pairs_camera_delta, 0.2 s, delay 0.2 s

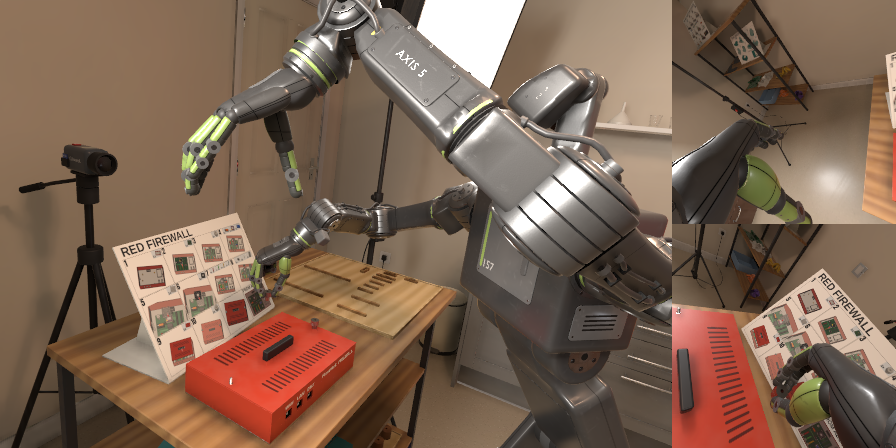R -159 159 971, -18 96 22, -96 -13 -24, 11, tips 16 34 125, 24 59 126, 6 60 125, -10 43 56, -22 42 51. L -106 -46 491, -11 96 25, 97 4 25, 96, tips 15 12 123, 21 -106 124, 4 -106 125, -13 -107 122, -28 -104 102. Base. Camera 568, 11 -96 -25

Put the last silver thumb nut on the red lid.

R: position x=-14 y=+27 z=-111 rotation rx=+1.0 ry=-14.2 rz=-3.4 grip=-11 thumb thumb_x=+2 thumb_y=+21 thumb_z=-7 index index_x=-3 index_y=-12 index_z=-4 middle middle_x=-1 middle_y=-9 middle_z=-5 ring ring_x=+0 ring_y=-1 ring_z=+0 little little_x=+1 little_y=-1 little_z=+0 | L: position x=+0 y=+0 z=+0 rotation rx=+0.1 ry=+0.0 rz=+0.0 | base forward=+0 left=+0 turn_left=+0.0
